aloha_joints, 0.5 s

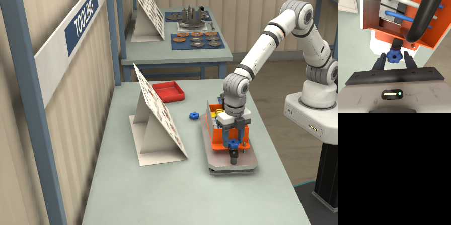R joints -20 37 87 0 56 -71, 624 204 121, 0 0 -100, -100 -2 0, 51. Torso joints 506. Camera 1286 1265 905, -32 -82 -47, -92 38 -3
[-0.349, 0.650, 1.518, -0.004, 0.972, -1.241, 0.46, 0.506]

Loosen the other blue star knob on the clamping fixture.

[-0.348, 0.648, 1.523, 0.001, 0.965, -0.021, 0.46, 0.506]
